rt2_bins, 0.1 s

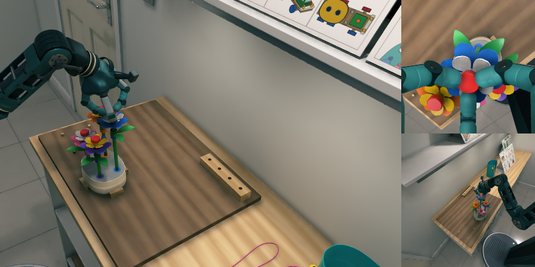R 429 -84 1067, 23 -4 -97, -95 -25 -21, 18, tips 0 -17 136, 15 9 136, -16 9 136. Base. Camera 119 -850 1634, 49 62 -61, 82 -58 7

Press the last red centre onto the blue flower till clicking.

0 128 128 128 128 128 128 249 128 126 130 131 130 132 125 130 132 128 128 128
